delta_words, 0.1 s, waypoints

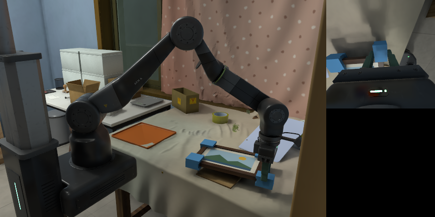R 340 496 786, 0 100 0, -49 0 -87, 39. Base. Camera 572, -1 31 95, 100 2 0

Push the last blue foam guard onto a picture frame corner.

R left 5 away 2 close 3 B500500500
